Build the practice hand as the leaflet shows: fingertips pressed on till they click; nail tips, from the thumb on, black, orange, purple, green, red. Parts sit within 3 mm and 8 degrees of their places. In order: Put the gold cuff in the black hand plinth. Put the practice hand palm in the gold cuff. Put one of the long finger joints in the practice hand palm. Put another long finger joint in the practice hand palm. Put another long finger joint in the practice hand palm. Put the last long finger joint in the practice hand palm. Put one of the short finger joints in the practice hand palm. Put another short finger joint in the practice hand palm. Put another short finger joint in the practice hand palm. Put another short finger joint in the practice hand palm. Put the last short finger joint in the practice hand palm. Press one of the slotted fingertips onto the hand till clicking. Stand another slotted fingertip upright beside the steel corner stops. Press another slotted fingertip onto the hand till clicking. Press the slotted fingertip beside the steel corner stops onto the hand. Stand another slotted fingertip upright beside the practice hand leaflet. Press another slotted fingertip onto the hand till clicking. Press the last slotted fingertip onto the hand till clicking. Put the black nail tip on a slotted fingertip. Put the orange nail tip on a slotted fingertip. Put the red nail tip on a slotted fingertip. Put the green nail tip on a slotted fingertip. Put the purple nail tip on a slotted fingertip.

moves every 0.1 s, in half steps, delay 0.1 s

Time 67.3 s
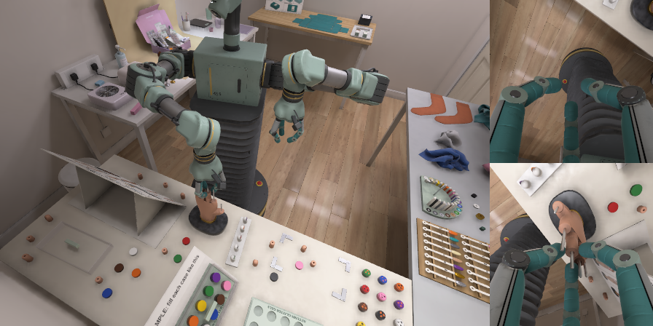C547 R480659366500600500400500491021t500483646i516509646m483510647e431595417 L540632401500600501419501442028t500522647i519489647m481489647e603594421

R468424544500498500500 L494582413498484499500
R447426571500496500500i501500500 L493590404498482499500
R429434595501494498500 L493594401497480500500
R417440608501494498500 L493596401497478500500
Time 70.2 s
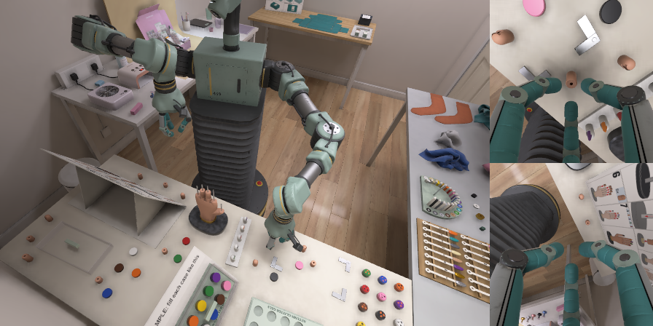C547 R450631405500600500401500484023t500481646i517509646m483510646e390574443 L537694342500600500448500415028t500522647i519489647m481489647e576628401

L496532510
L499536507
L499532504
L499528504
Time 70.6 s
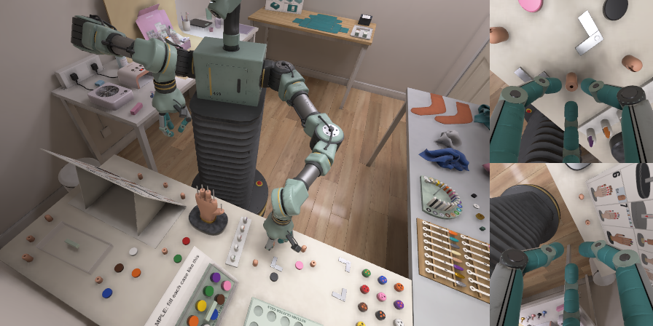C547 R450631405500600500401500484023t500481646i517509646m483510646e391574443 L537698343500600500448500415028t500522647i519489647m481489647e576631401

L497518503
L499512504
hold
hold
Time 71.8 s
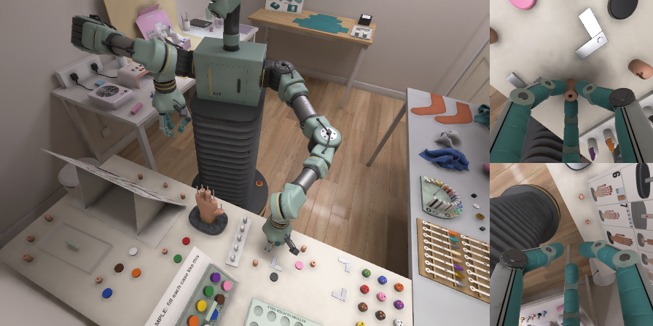C547 R450631405500600500401500484023t500481646i517509646m483510646e391574443 L537703343500600500448500415015t500515648i514492648m486492648e575634401

L500498503t500493496i491505494m509505494
L500496503t500490495i489506493m512507493
L500480503
L496460505
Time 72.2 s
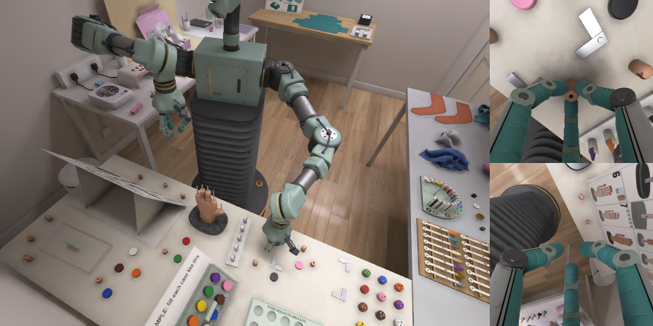C547 R450631405500600500401500484023t500481646i517509646m483510646e391574443 L537703343500600500448500415013t500514647i513493647m487493647e575634401

L488430508500504500500
L475408513500510500500m510507494
L459390520500514500500
L442386527500518500500e478442489
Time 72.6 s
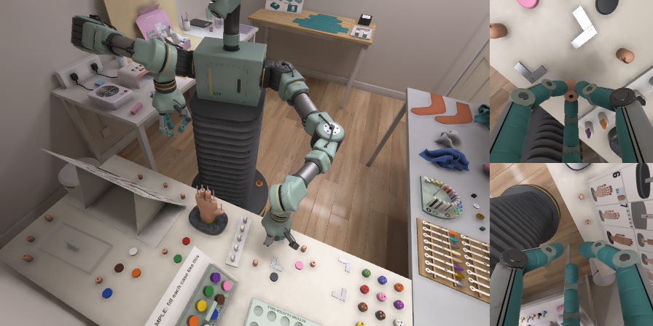C547 R450631405500600501401500484023t500481646i517509646m483510646e391574443 L534692343500600500446500416013t500514647i512493647m487493646e576629401

L426390534500520500500
L415396537500522500500
L408402539500524500500
L404406541500524500500
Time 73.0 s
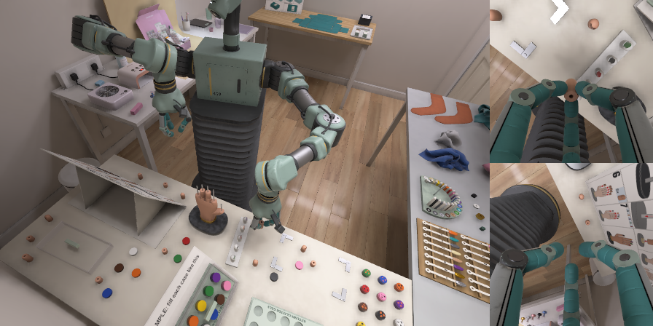C547 R450631405500600501401500484023t500481646i517509646m483510646e391574443 L522675348500600500436500423013t500514647i512493647m487493646e573619400

L401412544501524498500
L398416544501524498500
L397420546500524500500
L396422545500522500500
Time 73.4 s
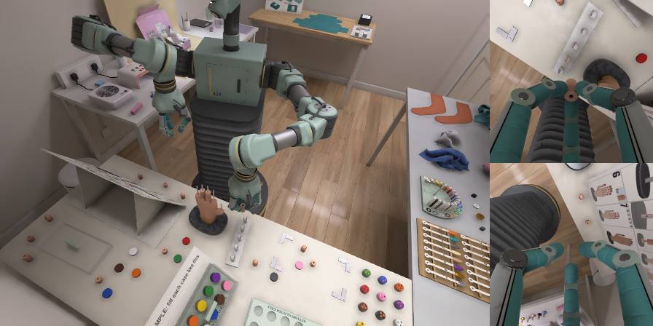C547 R450631405500600500401500484023t500481646i517509646m483510646e391574443 L506661355500600500426500432013t500514647i512493647m487493646e563609398

L400424546502518501500
L407430541500516500500
L426444534
L445458527500508500500
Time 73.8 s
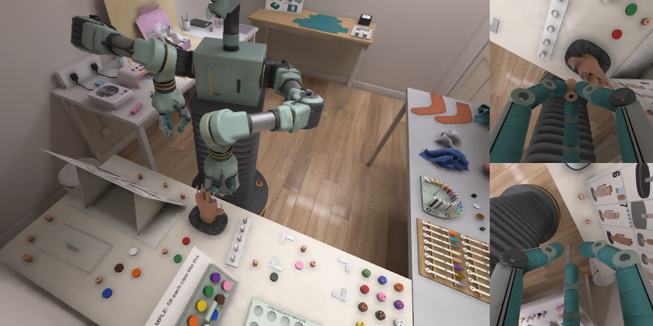C547 R450631405500600500401500484023t500481646i517509646m483510646e391574443 L490649361500600500420500441012t500514647i512493647m487493646e551601398

L470474516
hold
L497494503
hold
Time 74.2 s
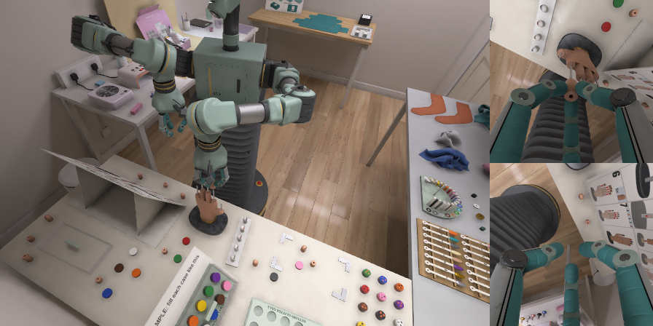C547 R450631405500600500401500484023t500481646i517509646m483510646e391574443 L484645363501600500418501443012t500514647i512493647m487493646e544597399

hold
hold
L502502504499500504500
L503506505
L506512505499500504500
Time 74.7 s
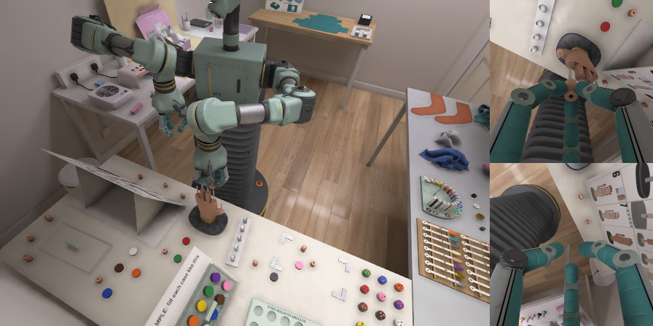C547 R450631405500600500401500484023t500481646i517509646m483510646e391574443 L484645364499600500418500443012t500514647i512493647m487493646e544597399

L505514504
L503514503
L502514501
L502512501
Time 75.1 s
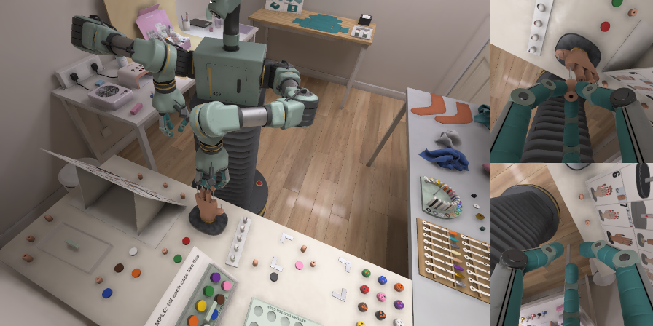C547 R450631405500600500401500484023t500481646i517509646m483510646e391574443 L485648364498600500418498443012t500514647i512493647m487493646e546599398

L500510503
L502506504
Le497514497
hold
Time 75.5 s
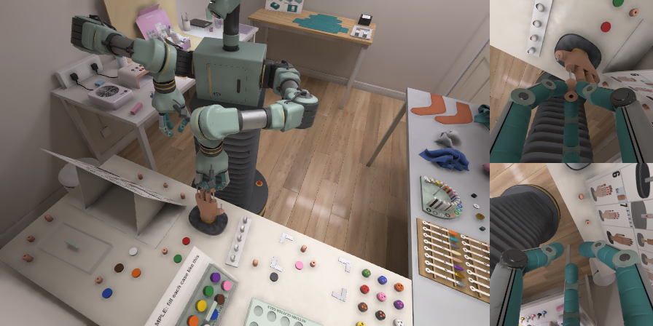C547 R450631405500600500401500484023t500481646i517509646m483510646e391574443 L485650364498600500418498443012t500514647i512493647m487493646e547601398

hold
hold
Li490507494
L500504503
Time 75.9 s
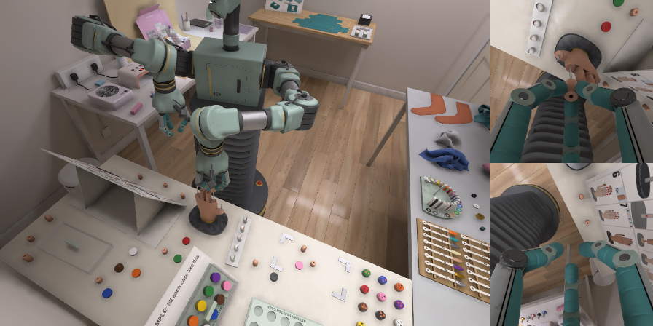C547 R450631405500600500401500484023t500481646i517509646m483510646e391574443 L485650364498600500418498443012t500514647i512493647m487493646e547602398

L500516503
L502530501
L502540501
L502546501
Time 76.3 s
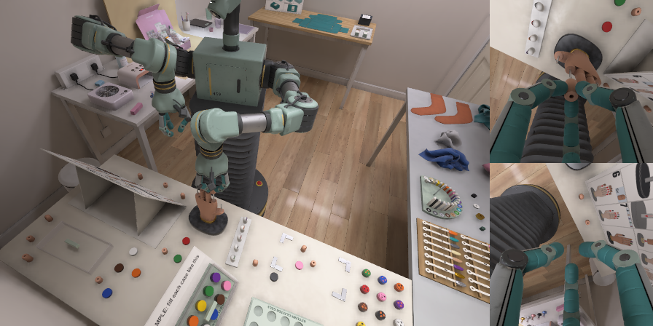C547 R450631405500600500401500484023t500481646i517509646m483510646e391574443 L484653364498600500418498443012t500514647i513494646m487493646e547603397

L502548504
L502544504i490506495m509508495
L502538504
L502526501t500495498i495503498m505504498
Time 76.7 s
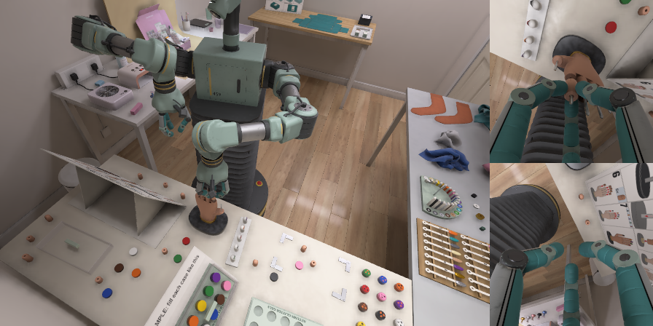C547 R450631405500600500401500484023t500481646i517509646m483510646e391574443 L485661364498600500418498443012t500514647i513494646m487493646e548609396

Lt500499500i500501500m501500500
Lt500502500i501500500m499499500
Lt500503499i502499499m498499499
Lt500504499i503498499m497498499
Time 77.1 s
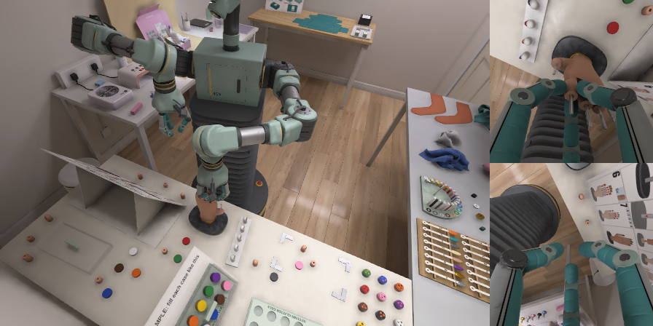C547 R450631405500600500401500484023t500481646i517509646m483510646e391574443 L485664364498600500418498443016t500516647i514493647m486492647e548611396

hold
hold
hold
L500490503
L500474503
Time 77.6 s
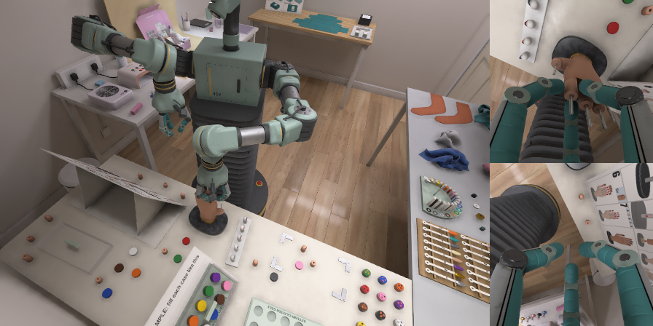C547 R450631405500600500401500484023t500481646i517509646m483510646e391574443 L485664364498600500418498443022t500519646i517491646m483490646e548611396

L502450504500502500500i500499500
L505424507498504499500
L511404518500506500500
L519390533500510500500
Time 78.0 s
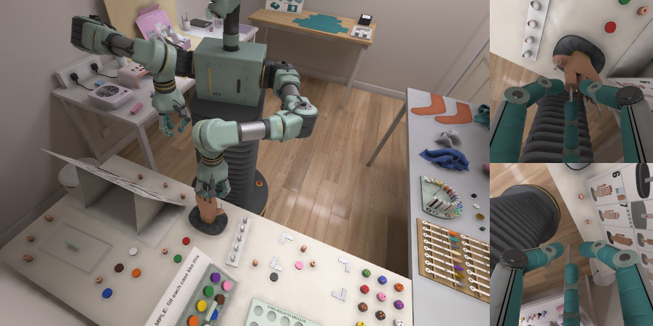C547 R450631405500600500401500484023t500481646i517509646m483510646e391574443 L485658364498600500418498443022t500520646i517491646m483490646e548607397

L529392552500512500500
L541400569501514498500
L550418588501516498500e560454520
L560436599501516498500e568468519
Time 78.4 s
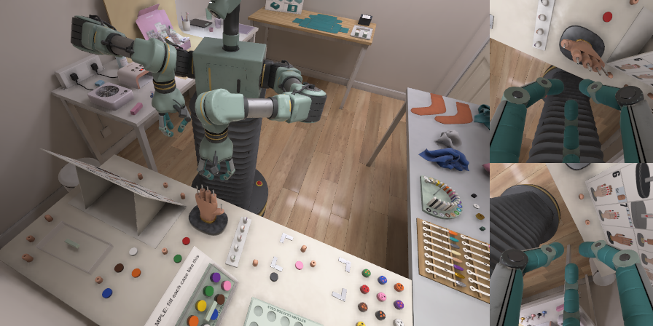C547 R450631405500600500401500484023t500481646i517509646m483510646e391574443 L488641371498600499414498448023t500520646i517490646m483490646e552595400

L561454603501514498500e569480518
L560470602501512498500e565488516
L552482590501510498500e555498513
L542490573501508498500
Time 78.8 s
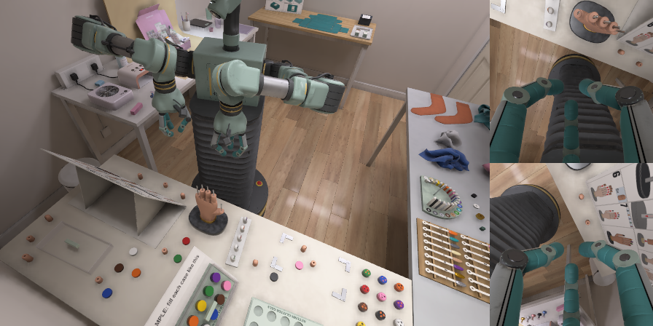C547 R450631405500600500401500484023t500481646i517509646m483510646e391574443 L498632386499600500410499456023t500520646i517490646m483490646e564590403

L529494552
hold
L507496514
hold
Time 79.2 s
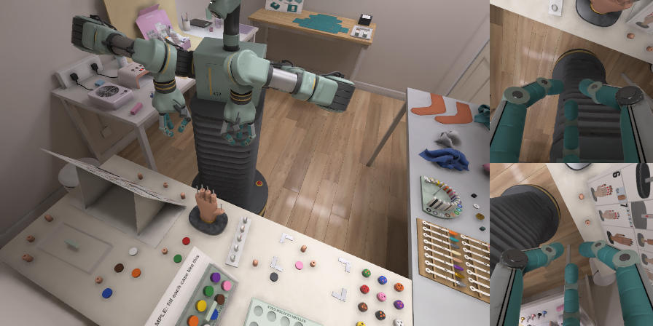C547 R450631405500600500401500484023t500481646i517509646m483510646e391574443 L503631396500600500409500459023t500520646i517490646m483490646e571590405

hold
hold
B501498503
B503493513
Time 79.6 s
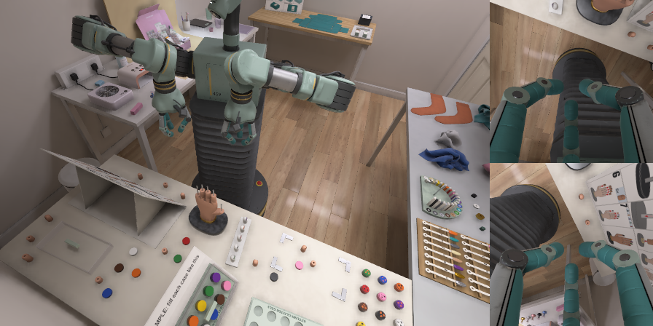C547 R450631405500600500401500484023t500481646i517509646m483510646e391574443 L504631396500600500409500459023t500520646i517490646m483490646e571590405

B505486528
B509480543
B512474554
B514469563
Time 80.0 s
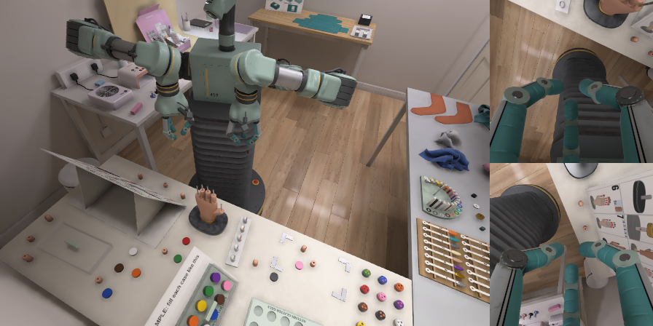C547 R453631400499600500403499475023t500481646i517509646m483510646e390574434 L508631396500600500413500450023t500520646i517490646m483490646e573590410

B515466569
B516465573
B516466572
B516468569
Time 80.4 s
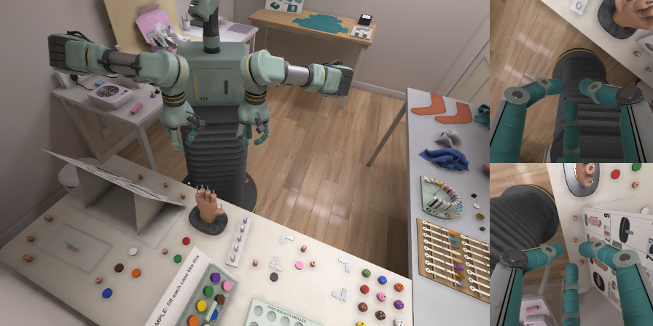C547 R460631388500600500411500455023t500481646i517509646m483510646e392574409 L514631396500600500426500433023t500520646i517490646m483490646e576590423

B514471562
B511475552
B508481540
B506487526
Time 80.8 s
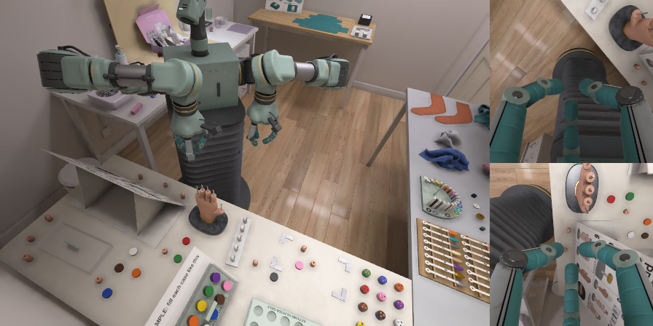C547 R469631380499600500420500440023t500481646i517509646m483510646e399574388 L520631397500600500438500421023t500520646i517490646m483490646e576590435

B503494511
hold
hold
hold
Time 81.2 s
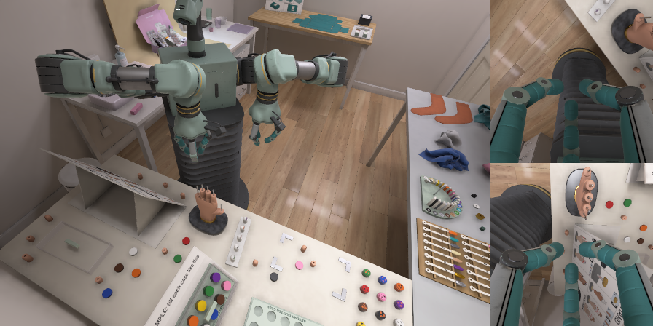C547 R470631379499600500422500438023t500481646i517509646m483510646e401574382 L521631398500600500441500419023t500520646i517490646m483490646e576590438

hold
hold
R491482498500506500500
R480466496500512500500
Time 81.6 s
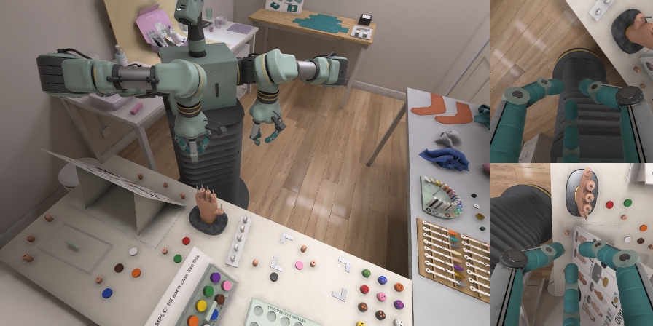C547 R470631379499600500422500438023t500481646i517509646m483510646e401574382 L522631398500600500441500419023t500520646i517490646m483490646e576590438

R451458484501522498500
R417464471501534498500
R386482457501546498500
R370500451501554498500
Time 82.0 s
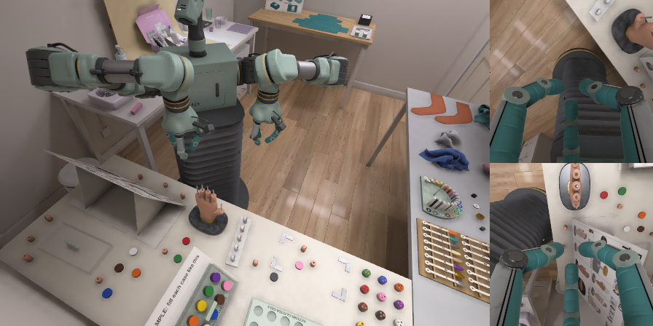C547 R462625376500600501414500449023t500481646i517509646m483510646e394573385 L522631398500600500441500419023t500520646i517490646m483490646e576590438

R364516449504562498500
R364526449504568498500
R364532449504574498500
R366534450501578498500
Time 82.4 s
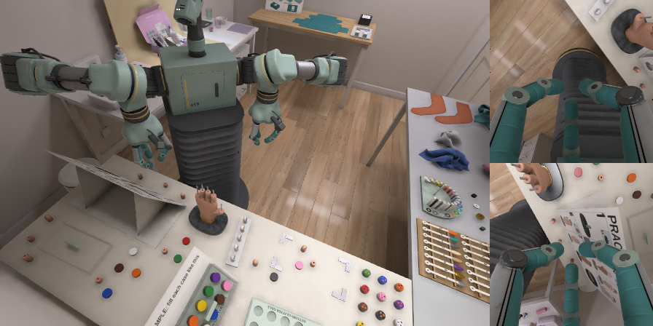C547 R440628367502600503402503482023t500481646i517509646m483510646e376578388 L521631398500600500441500419023t500520646i517490646m483490646e576590438

R366534450500582497500
R365534452500584497500
R366534450501588496500
R366534450501590496500
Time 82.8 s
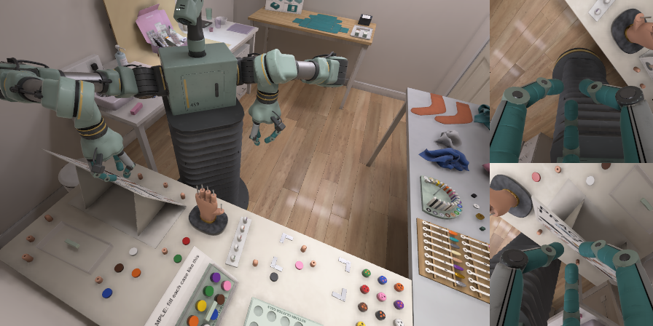C547 R418634358506600502404505528023t500481646i517509646m483510646e359587394 L521631398500600500441500419023t500520646i517490646m483490646e576590438

R366534450500592497500
R366534450498592496500
R366534450497592497500
R367534452497592497500
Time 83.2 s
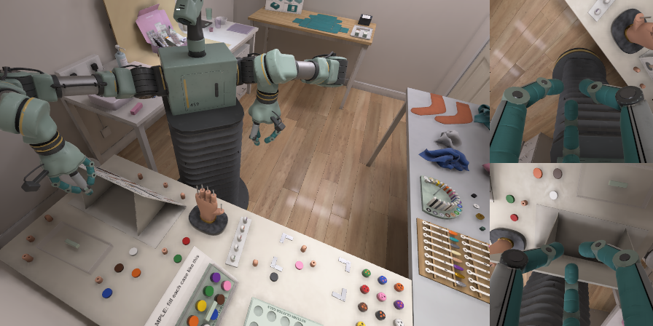C547 R396640349509600498431507572023t500481646i517509646m483510646e347596401 L521631398500600500441500419023t500520646i517490646m483490646e576590438

R367534452497592497500
R367536452497592497500
R369540453496592499500e480528517
R372546453496590499500
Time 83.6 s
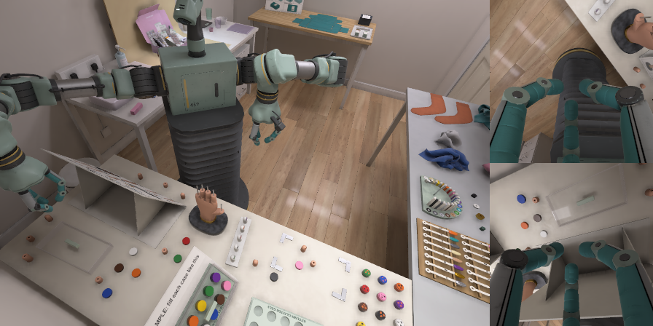C547 R374646340509599493477509597023t500481646i517509646m483510646e340604406 L521631398500600500441500419023t500520646i517490646m483490646e576590438

R376556454494586500500
R382570456494582500500
R391584461494578500500
R401596465494576500500
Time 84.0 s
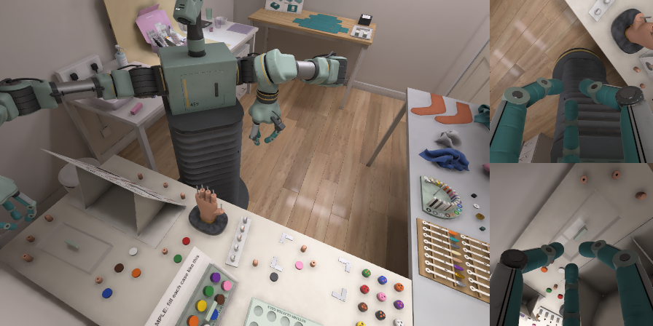C547 R354657331504599487525511596023t500481646i517509646m483510646e338608408 L521631398500600500441500419023t500520646i517490646m483490646e576590438

R417610471494570500500
R433620477496566502500
R452626485496558502500
R467622490496550502500
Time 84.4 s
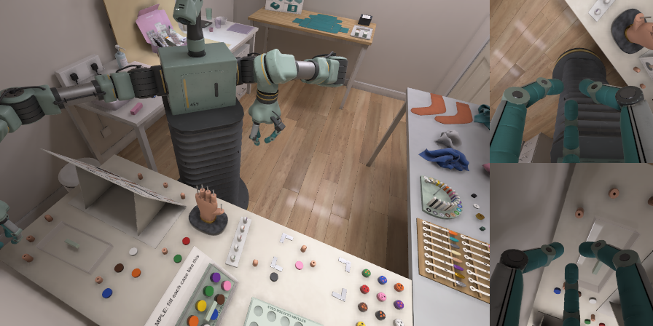C547 R340675326499599485560513579023t500481646i517509646m483510646e338614406 L521631398500600500441500419023t500520646i517490646m483490646e576590438

R483602496496538502500
R490578496497526500500
R495550496500514500500t500497500
Rt500497501
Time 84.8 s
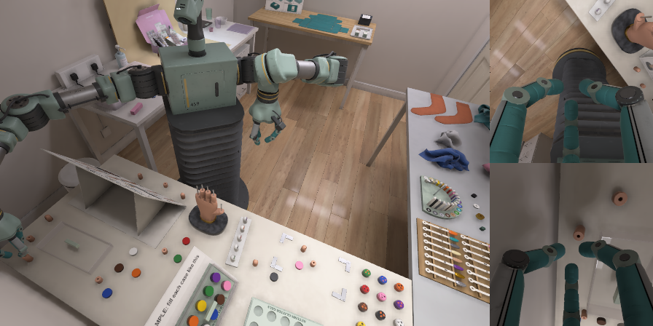C547 R337692325494598483576515563022t500483646i517509646m483510646e339620404 L522631398500600500441500419023t500520646i517490646m483490646e576590438

Rt500496501
hold
Rt500496501
Rt500495501
R497502503
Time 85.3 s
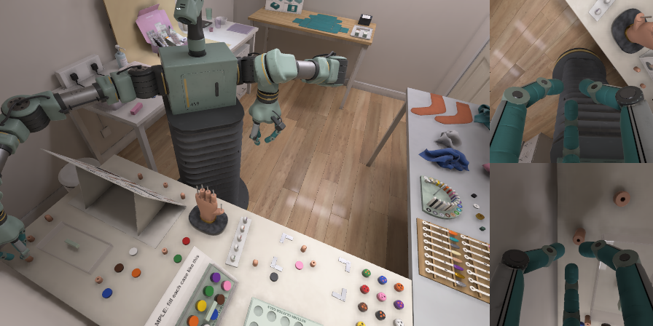C547 R337694325493598483577516561022t500482646i517509646m483510646e340621404 L522631398500600500441500419023t500520646i517490646m483490646e576590438

R492508509505496497500
R490514512
R492518509
R495520506
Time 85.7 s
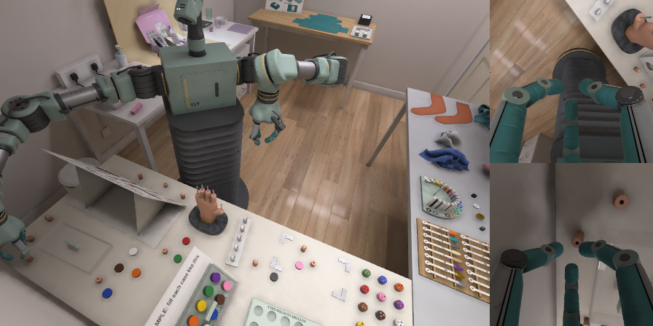C547 R336695326493598483577516562024t500480647i517509646m483510646e339621404 L522631398500600500441500419023t500520646i517490646m483490646e576590438

R500524503503498497500
R502524501
R503524500
R503518500t500499500
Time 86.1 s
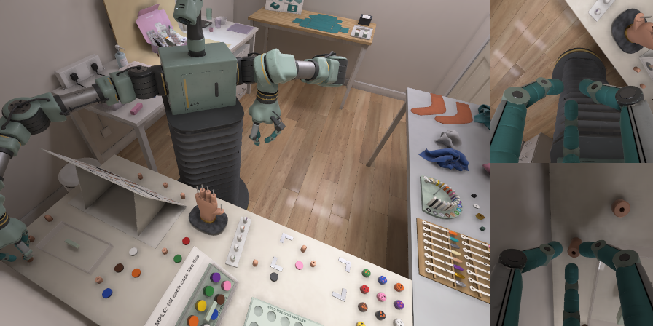C547 R335700326494599484577514562024t500479647i517509646m483510646e340622404 L521631398500600500441500419023t500520646i517490646m483490646e576590438

R503514500
R503508500t500499500
Rt500499500
Rt500500499
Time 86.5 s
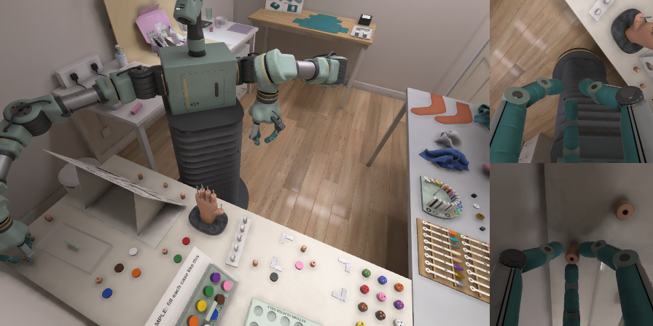C547 R335703326494599484577514562024t500479647i517509646m483510646e340624403 L521631398500600500441500419023t500520646i517490646m483490646e576590438

Rt500501500
Rt500504500i496498500m503498500
hold
Rt500505500i496498500m503498500
R505494504t500505500i495498500m504498500
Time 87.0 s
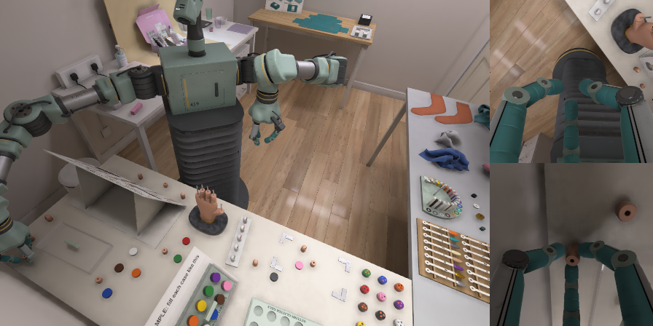C547 R335704326495599484577514562019t500483646i515508647m485509646e340624403 L521631398500600500441500419023t500520646i517490646m483490646e576590438

Rt500505500i499500500m499500500
Rt500503500i500501500m499500500
Rt500502498i495497497m505497497
Rt500504497i490494495m511494495
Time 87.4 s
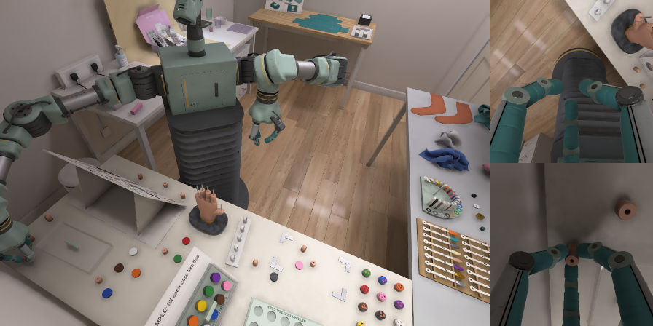C547 R335703326495599485577513563015t500487647i514508647m484509647e340624403 L521631398500600500441500419023t500520646i517490646m483490646e576590438

Rt500507496i487492493m514493494
Ri488494494m512494495
R503486503m511495495
R507468501500498500500
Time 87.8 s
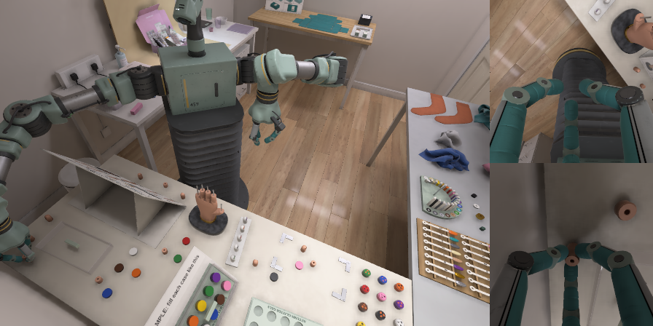C547 R335703326495599485577513563012t500487646i513506646m486507646e340624403 L521631398500600500441500419023t500520646i517490646m483490646e576590438

R527450497500492500500e504478495 Le495500496
R559436490500486500500i488495494m511495494
R589432482500478500500
R615434477500472500500
